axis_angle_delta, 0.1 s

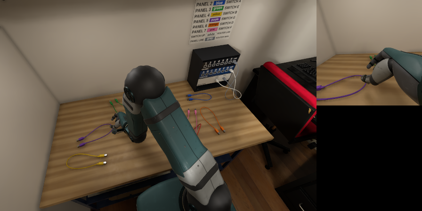R 542 279 874, 31 70 -65, 95 -25 19, 14, tips 15 26 124, 15 68 125, 7 43 74. Base. Head -15 49. Camera 16 153 1562, 64 -17 -75, -26 -97 0

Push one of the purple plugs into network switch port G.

position: -0.5 6.0 -1.5; rotation: 0.21 0.82 0.54 6.5; gripper: 1.4; thumb: 0.0 0.0 0.0; index: 0.0 0.0 0.0; middle: 0.0 -0.1 0.0
base: 0.0 0.0 0.0
